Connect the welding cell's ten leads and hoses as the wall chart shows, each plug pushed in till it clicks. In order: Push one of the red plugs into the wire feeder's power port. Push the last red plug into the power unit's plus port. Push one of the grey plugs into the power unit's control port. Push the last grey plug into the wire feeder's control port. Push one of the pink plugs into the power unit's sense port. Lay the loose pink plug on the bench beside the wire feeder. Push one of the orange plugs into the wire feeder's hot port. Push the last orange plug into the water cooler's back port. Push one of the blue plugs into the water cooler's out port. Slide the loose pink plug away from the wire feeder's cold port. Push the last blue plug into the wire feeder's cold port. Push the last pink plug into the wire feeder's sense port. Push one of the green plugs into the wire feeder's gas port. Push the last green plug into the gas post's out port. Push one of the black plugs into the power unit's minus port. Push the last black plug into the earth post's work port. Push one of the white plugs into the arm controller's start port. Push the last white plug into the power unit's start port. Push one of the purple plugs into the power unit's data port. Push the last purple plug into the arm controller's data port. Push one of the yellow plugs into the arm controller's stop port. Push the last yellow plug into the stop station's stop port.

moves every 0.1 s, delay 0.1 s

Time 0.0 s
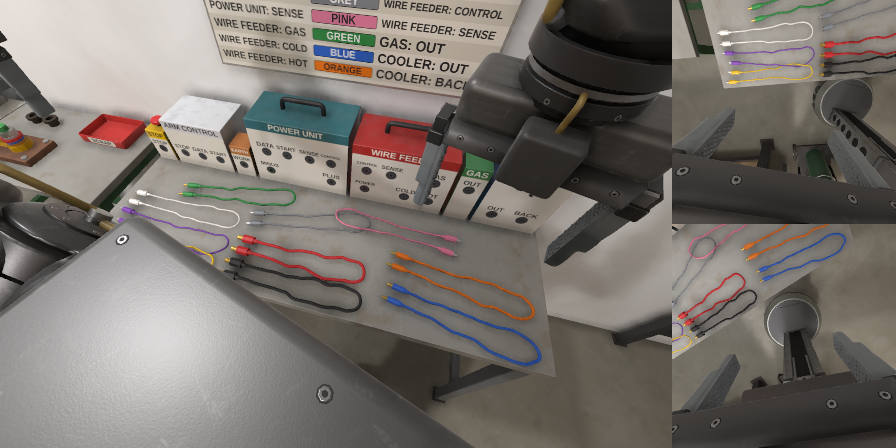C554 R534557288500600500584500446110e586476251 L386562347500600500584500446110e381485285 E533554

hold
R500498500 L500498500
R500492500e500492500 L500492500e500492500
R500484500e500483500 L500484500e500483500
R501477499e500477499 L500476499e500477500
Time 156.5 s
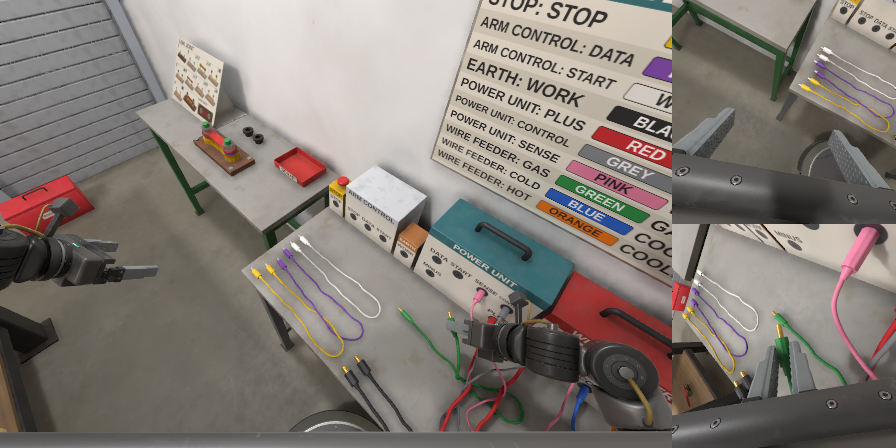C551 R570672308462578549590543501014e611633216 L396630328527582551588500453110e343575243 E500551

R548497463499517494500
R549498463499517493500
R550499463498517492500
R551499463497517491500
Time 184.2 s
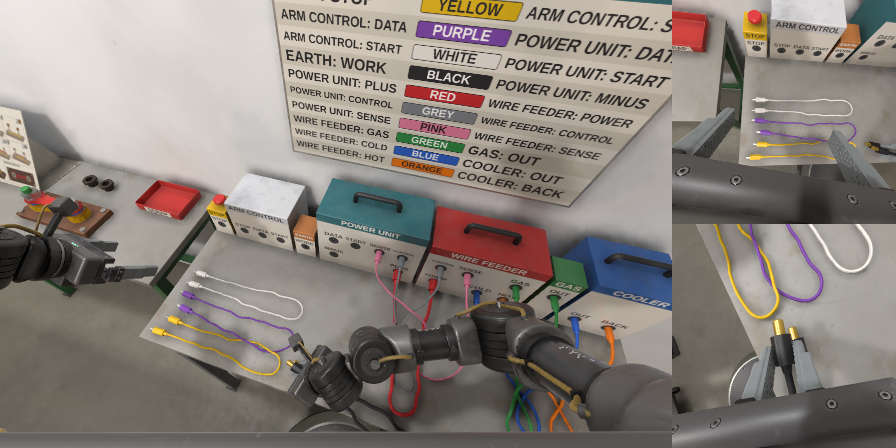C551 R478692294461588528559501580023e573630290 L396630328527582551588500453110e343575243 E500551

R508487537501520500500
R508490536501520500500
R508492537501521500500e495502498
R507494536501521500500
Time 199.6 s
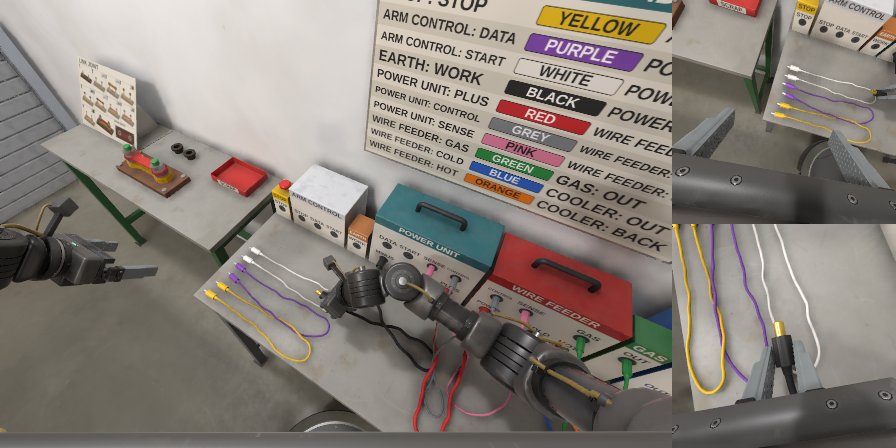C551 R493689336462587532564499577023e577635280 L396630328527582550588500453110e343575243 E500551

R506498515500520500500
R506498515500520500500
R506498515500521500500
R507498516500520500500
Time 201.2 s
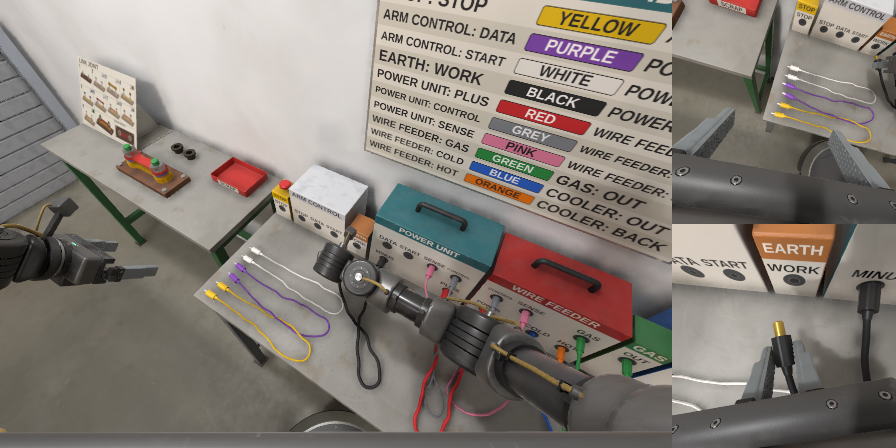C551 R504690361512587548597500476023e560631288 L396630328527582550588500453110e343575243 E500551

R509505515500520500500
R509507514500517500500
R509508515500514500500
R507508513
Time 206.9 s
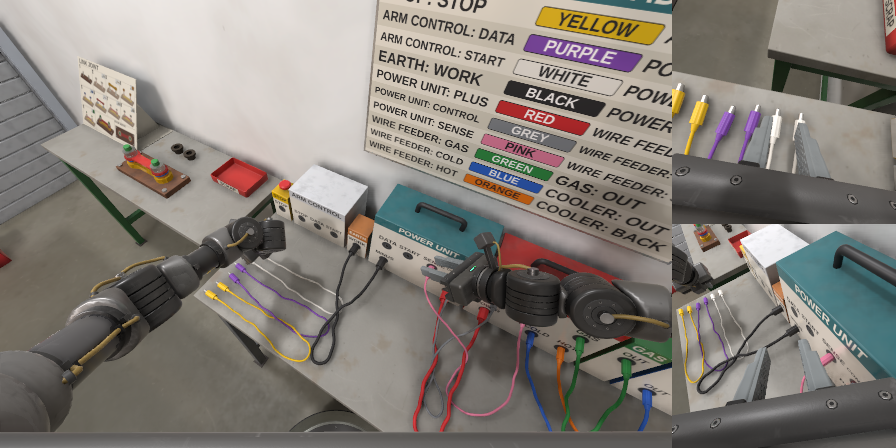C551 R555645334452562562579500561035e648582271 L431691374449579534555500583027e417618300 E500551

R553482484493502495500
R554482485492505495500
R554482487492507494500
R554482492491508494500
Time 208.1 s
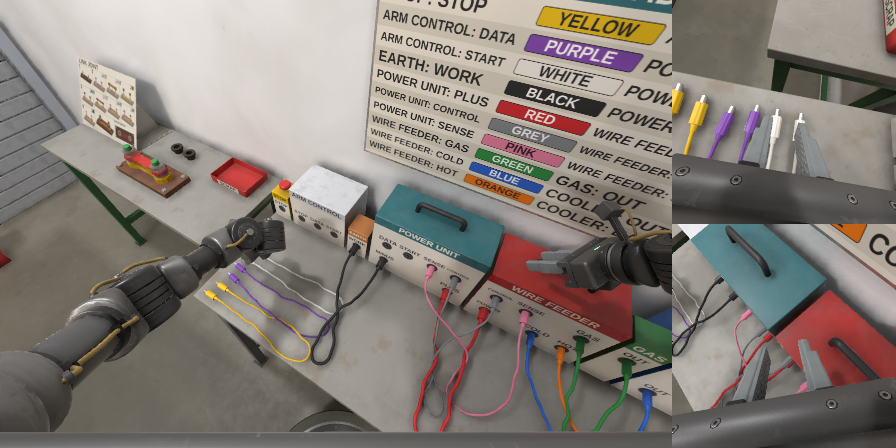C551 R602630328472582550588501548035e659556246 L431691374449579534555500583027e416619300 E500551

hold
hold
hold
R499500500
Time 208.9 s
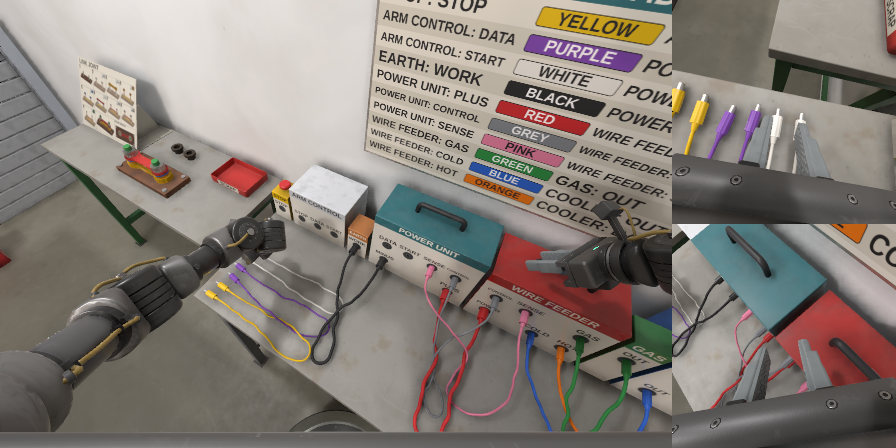C551 R602630328472582551588500548035e659556246 L431691374449579534555500584027e417619300 E500551

L490526499500498500500
L491528499
L496520500500499500500
L500514500
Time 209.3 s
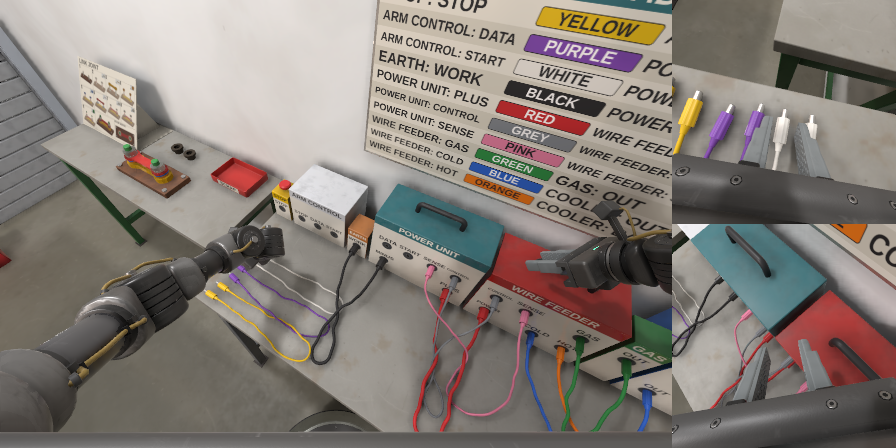C551 R602630328472582551588500548035e659556246 L428700374448579532553500585027e420619301 E500551

L501511500e510498504
L500507500
L500504500
hold
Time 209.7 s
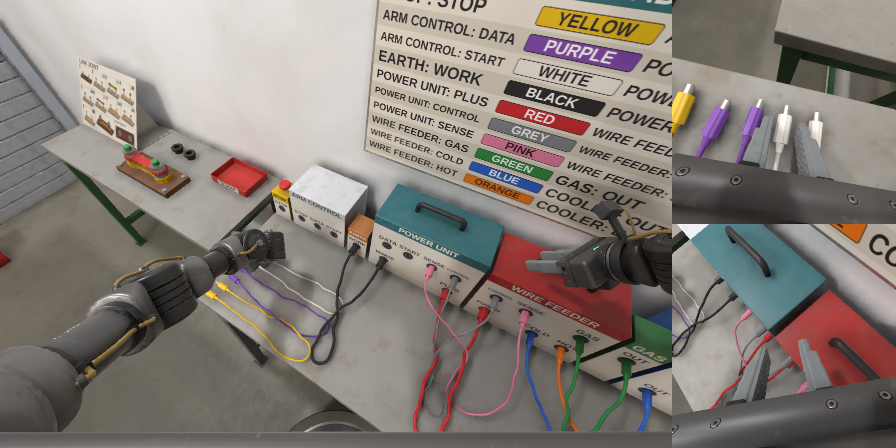C551 R602630328472582551588500548035e659556246 L428704374448579532553500585027e424618302 E500551

hold
hold
L500500500500500500473
hold
L500500500
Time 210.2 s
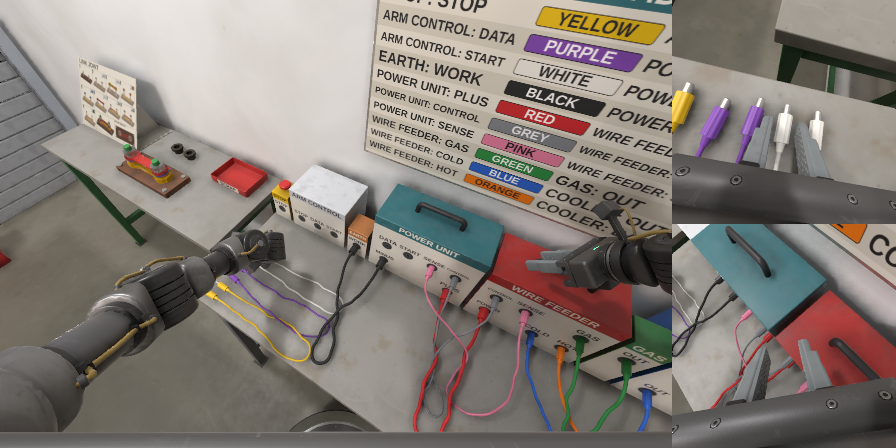C551 R602630328472582551588500548035e659556246 L428704374448579532553500585023e424618302 E500551

hold
hold
hold
L500497499
L501490499
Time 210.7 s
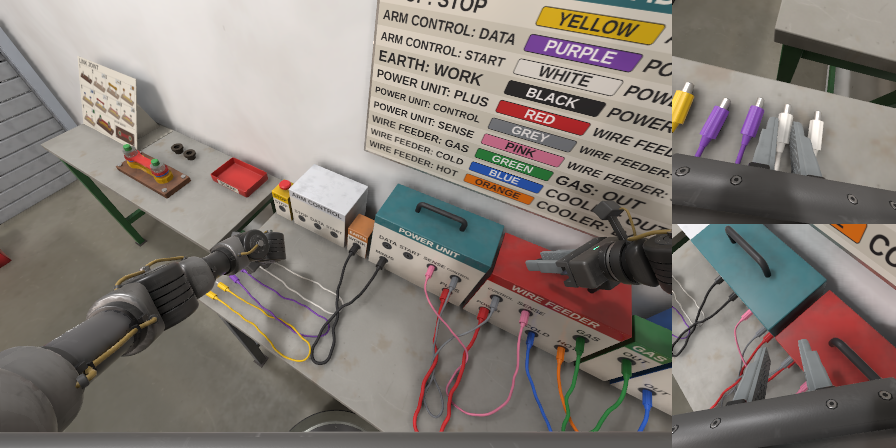C551 R602630328472582551588500548035e659556246 L428704374448579532553500585015e424618302 E500551

L506484500500503500500
L511480501500508500500
L517480500500513500500
L521482500500516500500
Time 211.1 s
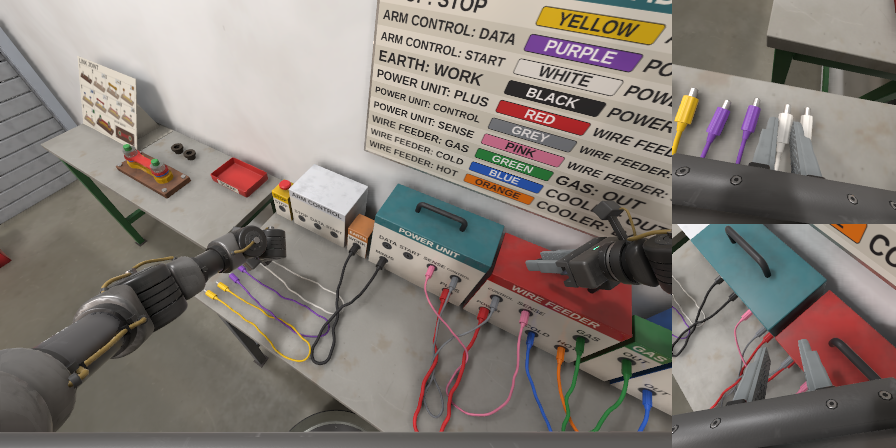C551 R602630328472582551588500548035e659556246 L432698374450579536559500581015e419618301 E500551

L524485500500518500500
L525487501500519500500
L526490501500520500500
L525492501500520500500e492490508
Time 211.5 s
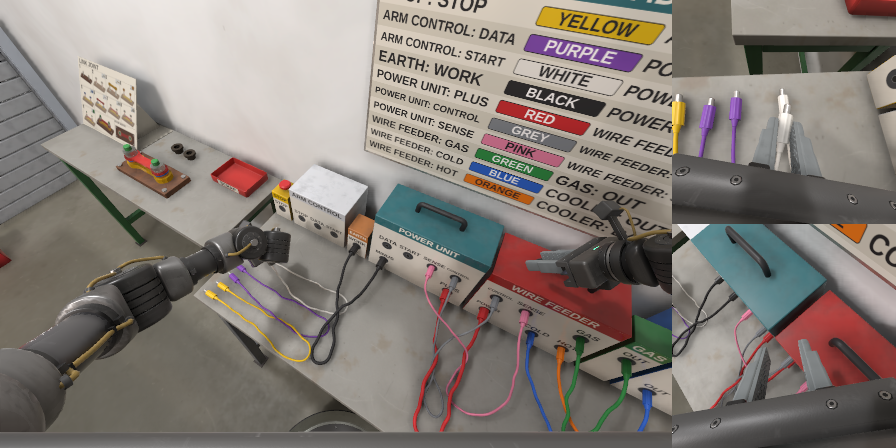C551 R602630328472582551588500548035e659556246 L442691374462579548578500563015e413617301 E500551

L525493501500520500500
L526493502500520500500
L526495501499519500500
L526496501500519500500
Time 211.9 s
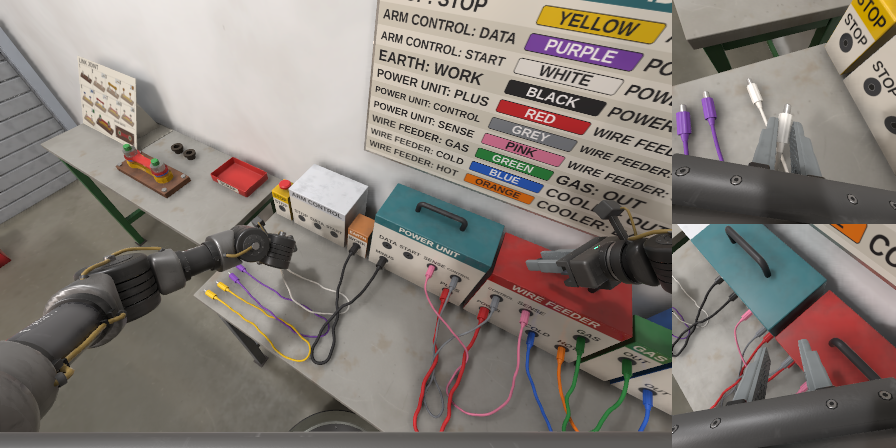C551 R602630328472582551588500548035e659556246 L452689375476579557592500538015e410613304 E500551

R500500500 L526496501500519499500
L526497501500520499500
L527498502500520500500e501487510
L527499502500520500500e504487511
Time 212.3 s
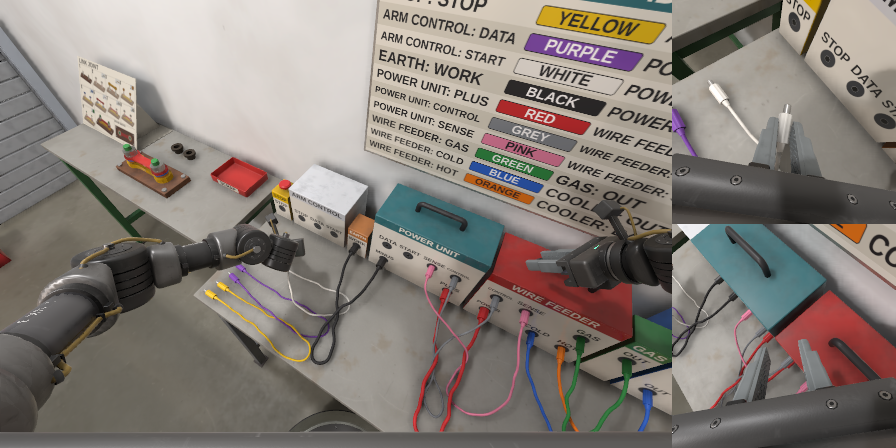C551 R602630328472582551588500548035e659556246 L463687375493579561599500511015e409609307 E500551

L527499502500519500500
L527500502500520500500
L527502503500520500500
L526503504500519500500
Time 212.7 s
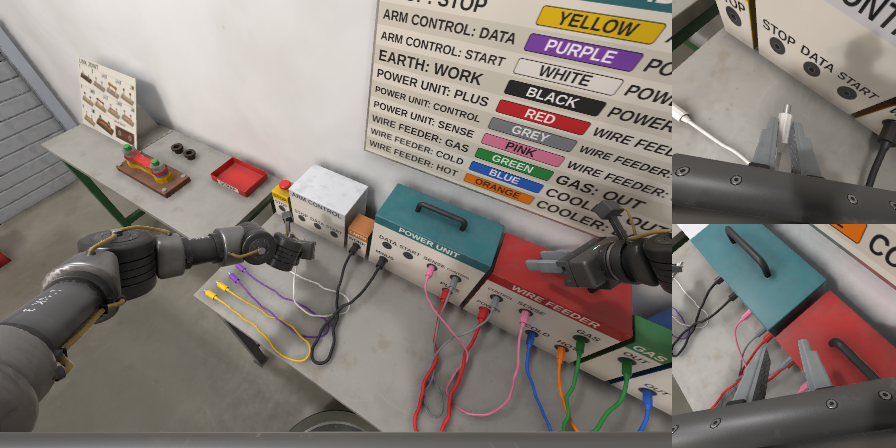C551 R602630328472582551588500548035e659556246 L474687376510579561598501483015e411604310 E500551

L528504504499519499500
L528505506500519499500
L526508508500518500500e522496507
L522510509500514500500e525498506
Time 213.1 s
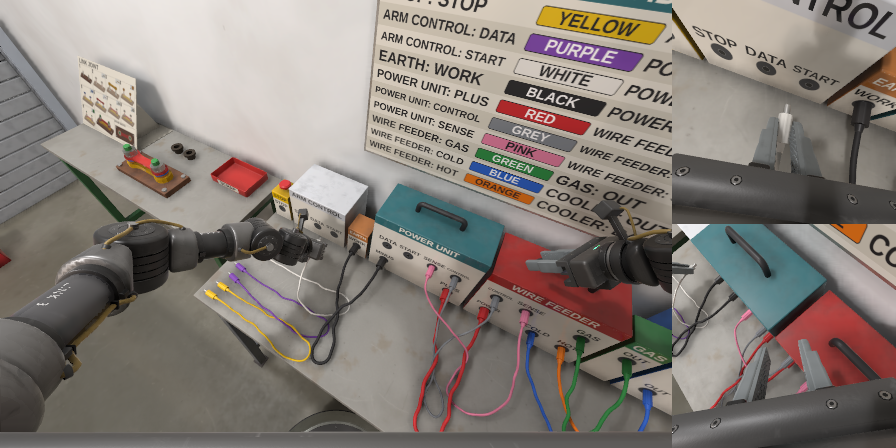C551 R602630328472582551588500548035e659556246 L487690379528579555589500454015e419603314 E500551

L517509510500509500500
L511509509
L506506506
hold
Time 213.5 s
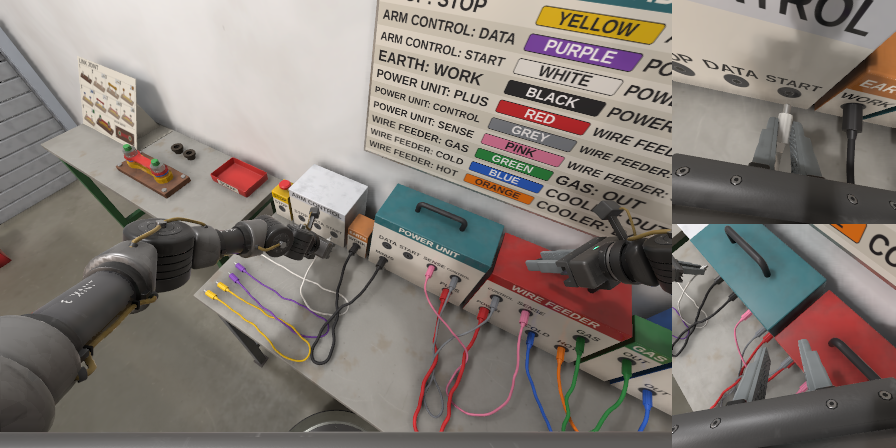C551 R602630328472582551588500548035e659556246 L492694383533579552585500447015e428604314 E500551

hold
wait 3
L499500500
hold
hold
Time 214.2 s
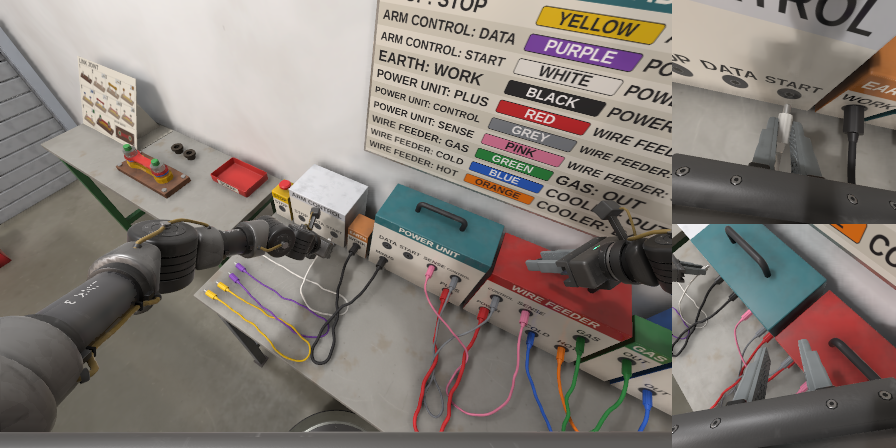C551 R602630328472582551588500548035e659556246 L492694383533579552585500447015e428604314 E500551

hold
L501500502
L503499505499499500500
L504499506
L504499506
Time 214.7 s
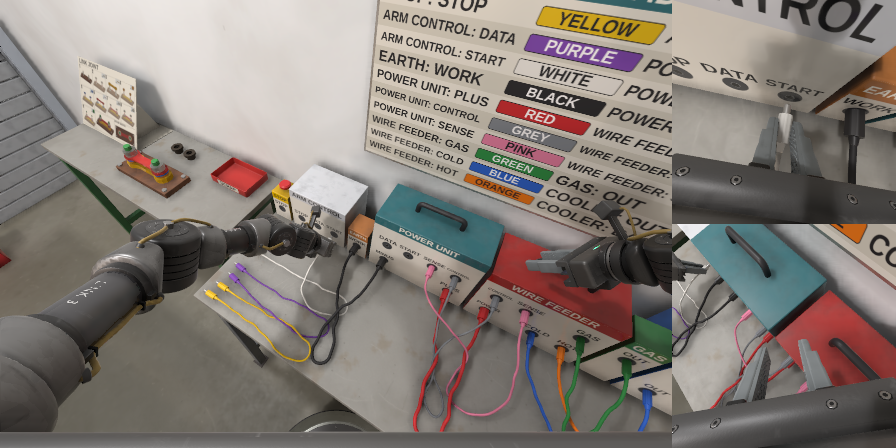C551 R602630328472582551588500548035e659556246 L493694384532579552585500448015e429604314 E500551

L504500506
L504500506
L503500504
hold
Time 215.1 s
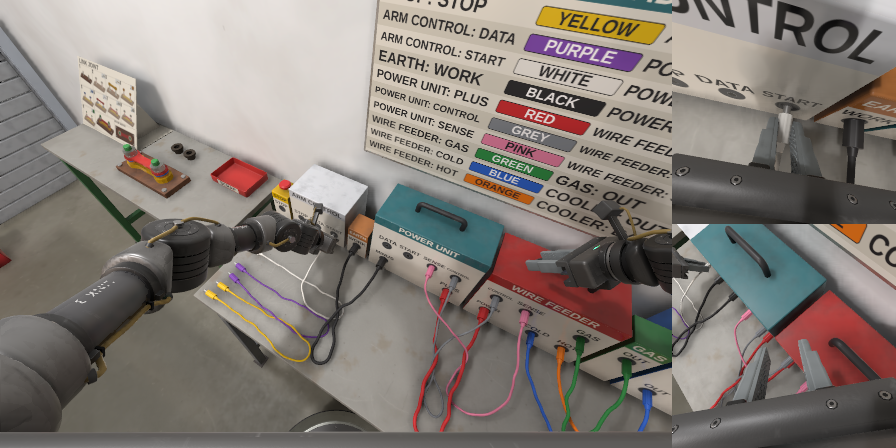C551 R602630328472582551588500548035e659556247 L495694387532579552585500448015e434604315 E500551

hold
hold
L503500506
L506500511
L506500510
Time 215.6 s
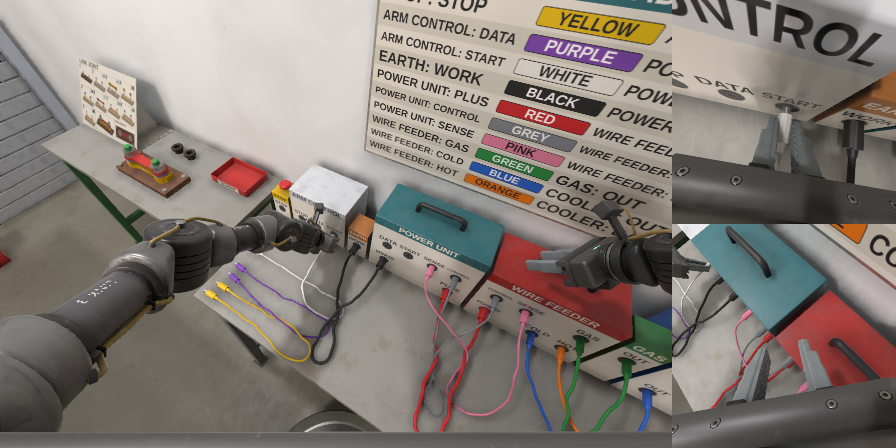C551 R602630328472582551588500548035e659556247 L496694388532579552585500448015e437603315 E500551

L505500509
hold
hold
L501500503
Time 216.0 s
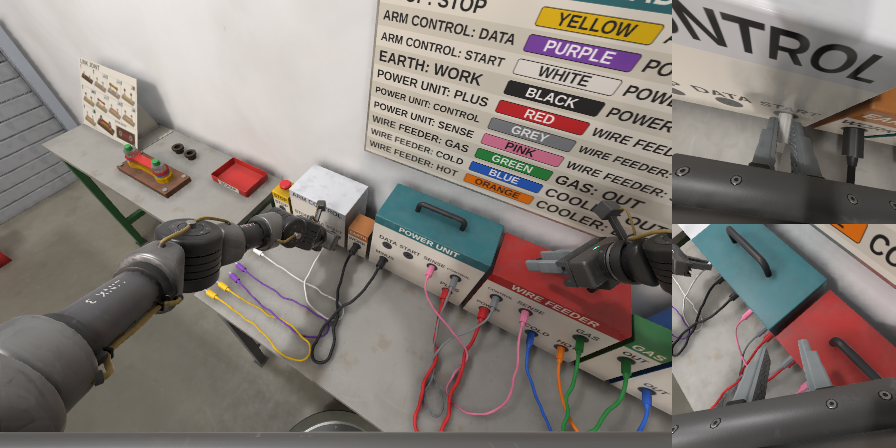C551 R602630328472581551588500548035e659556247 L496694389532580551585500448015e439603315 E500551

L500499500501500499516
L499499500
L500499500
hold
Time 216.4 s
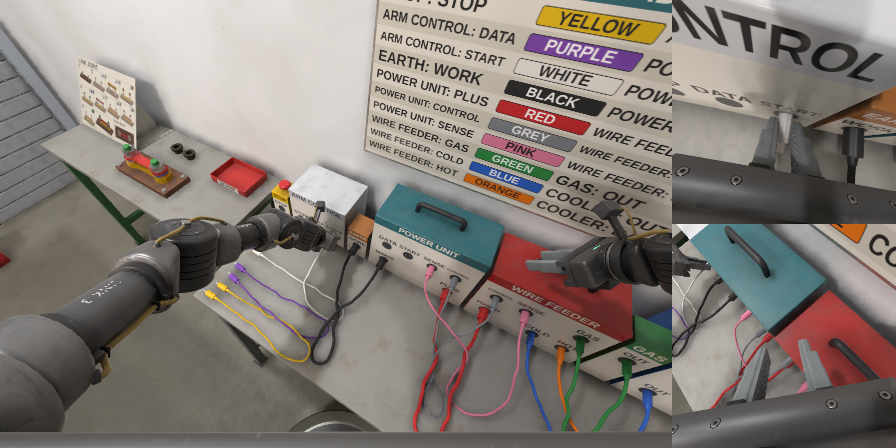C551 R602630328472582551588500548035e659556246 L496694388532579552585500447024e437603314 E500551

R499499500 L499500498
hold
L499499499
L497490495
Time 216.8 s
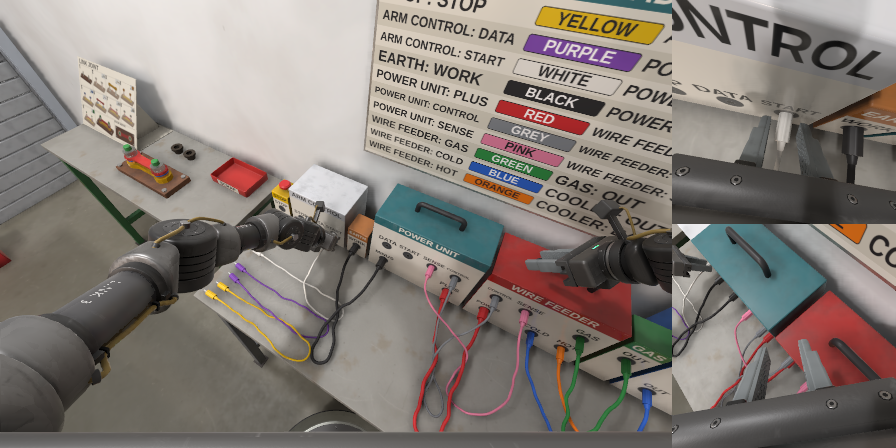C551 R601630328472582551588500548035e659556247 L495694389532579552585500448031e436604315 E500551

R500500499 L493479489500499501500
L488472482500497500500e461485507
L486472475500494500500e461486504
L482475467499488500500e461492498
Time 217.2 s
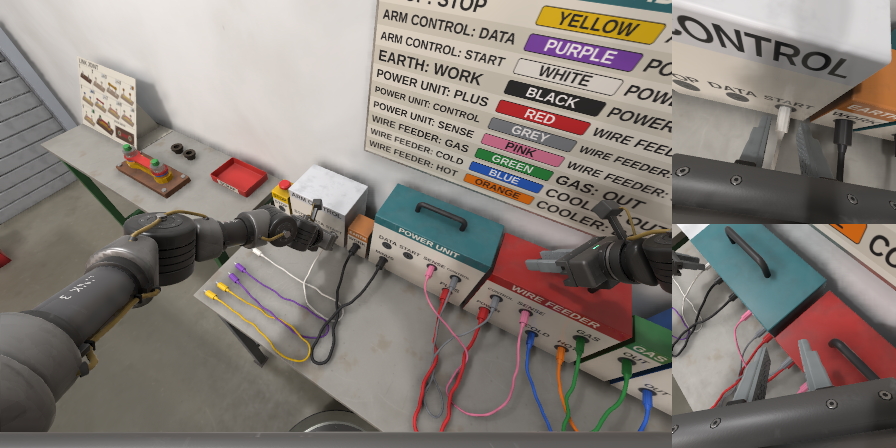C551 R602630328472582551588500548035e659556247 L493687384531579553586500449031e426600316 E500551

L480479460498484501496e466499493
L479484457498482501500e473506490
L480488457499482500500e481511488
L480493458499481500500e487518485
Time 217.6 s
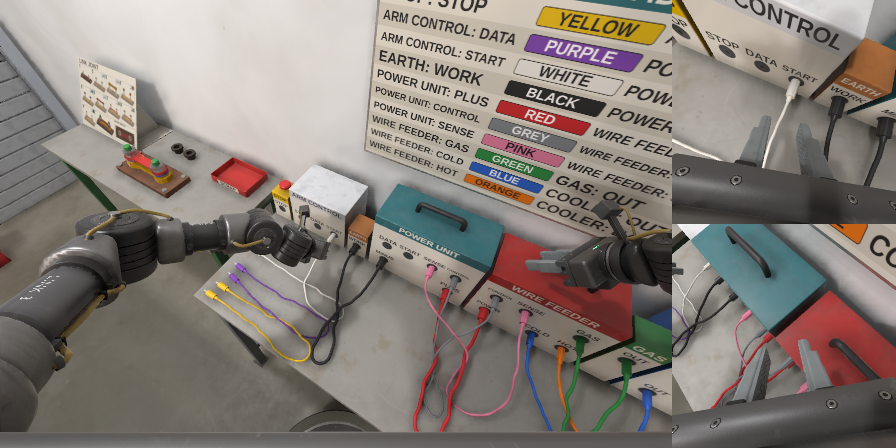C551 R602630328472582551588500548035e659556247 L485678369519580556595500468027e412599314 E500551

L480495458498481501500e494525481
L481497459498482501500e502533476
L482498460499482501500e510544469
L486499468499485500500e518549462
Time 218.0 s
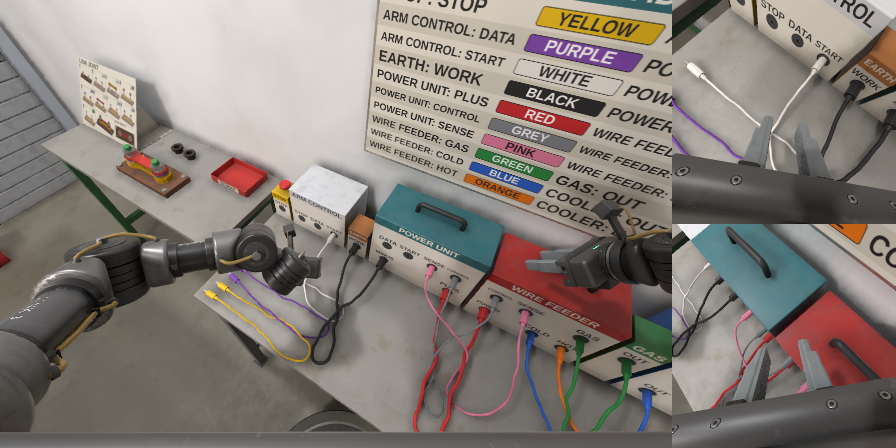C551 R602630328472582551588500548035e659556247 L477675351505581558600500493027e408608306 E500551

L493499477500490500500e523556448
L493501482499492500500e524557436
L489503480499491501500e524549435
L487502478499491501500e519534445
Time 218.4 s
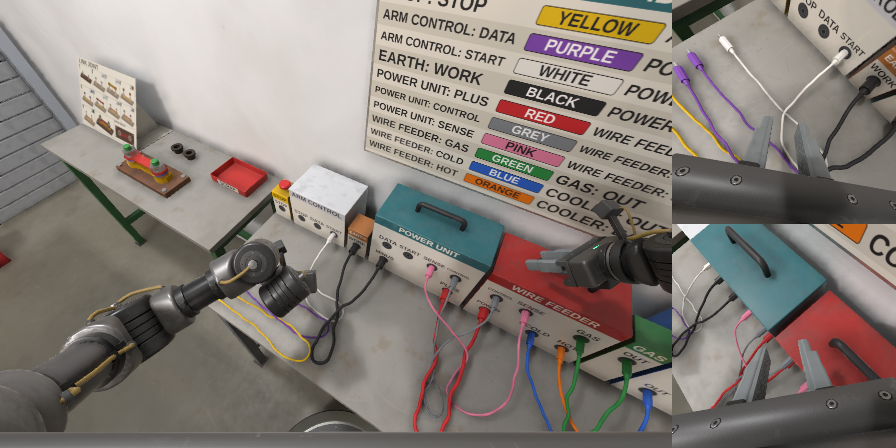C551 R602630328472582551588500548035e659556246 L473673341496582557600499508027e415629286 E500551

L486502470500488501500e510526446
L483502461499485501500e499521447
L483503460499485501500
L486502466499488500500
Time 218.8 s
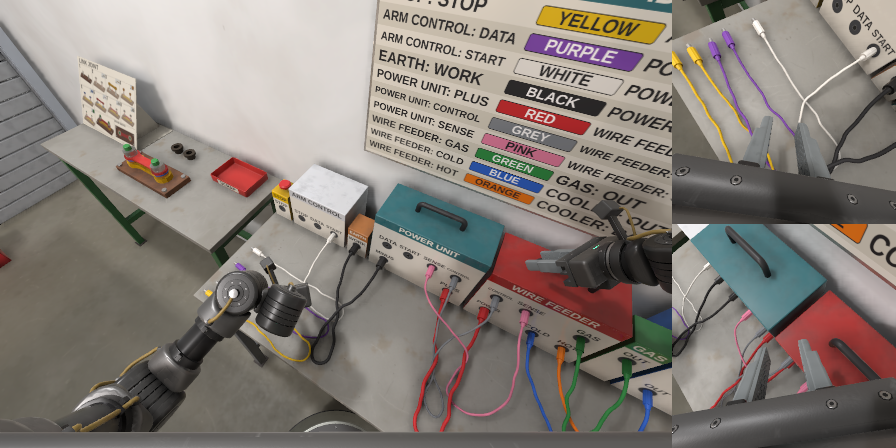C551 R602630328472582551588500548035e659556247 L467674329486583555597500525027e420642263 E500551

L492502480
L497501492500498500500
hold
hold
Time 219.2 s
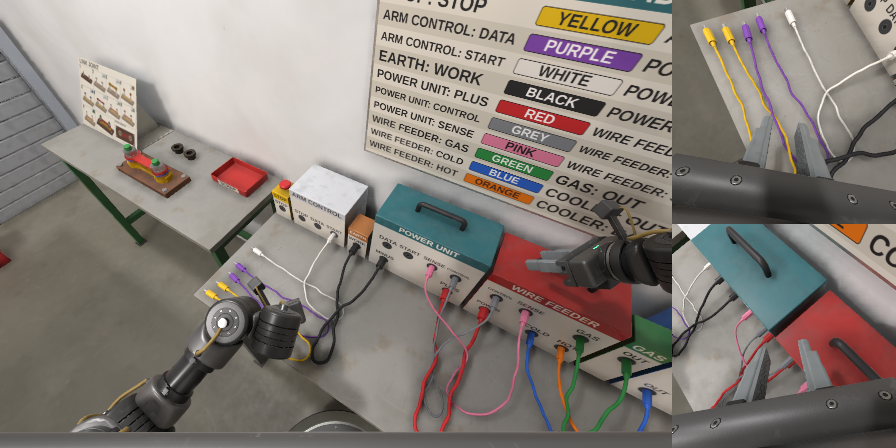C551 R602630328472582551588500548035e659556247 L464675320481583552594500535027e418644254 E500551

L500500500
hold
B500500497
B500500484
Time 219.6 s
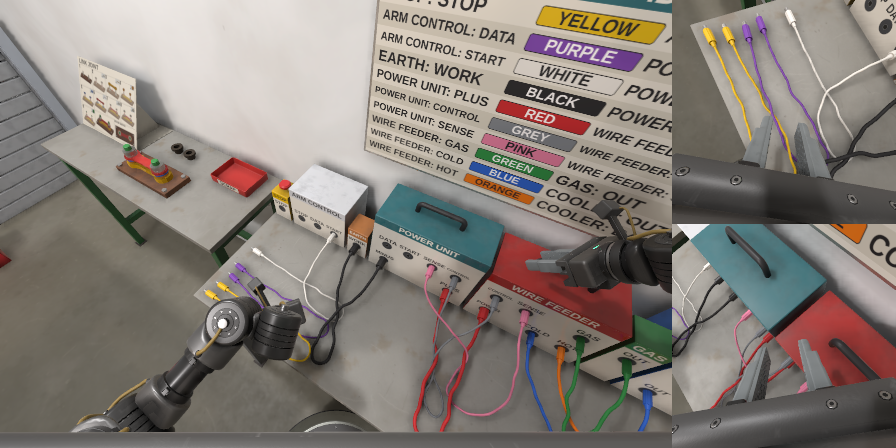C551 R602630328472582551588500548035e659556247 L463675320481583552594500535027e418644254 E500551

B500500465
R502500498 L501500500 B500500448
L502499500 B500500439
L502499499 B500500438
